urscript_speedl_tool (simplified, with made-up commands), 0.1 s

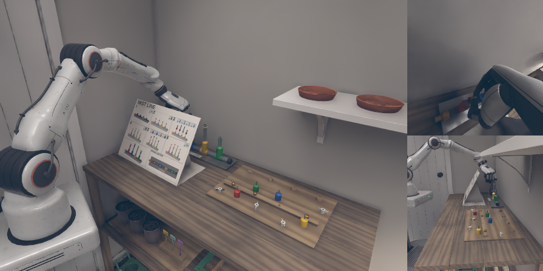R -124 502 1250, -1 100 10, 100 0 9, 0, tips 25 51 154, 26 81 156, 9 63 96, -14 59 85, -31 57 77. Base. Camera 639, 1 41 91, 100 -2 0

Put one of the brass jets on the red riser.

speedl(in_tool([-0.005, -0.006, 0.002, 0.00, 0.00, 0.00]), a=5)
rq_move(248)
set_thumb([0.000, 0.000, 0.000])
set_index([0.000, 0.000, 0.000])
set_middle([0.000, 0.000, 0.000])
set_ring([0.000, 0.000, 0.000])
set_little([0.000, 0.000, 0.000])
set_base([0.000, 0.000, 0.00])
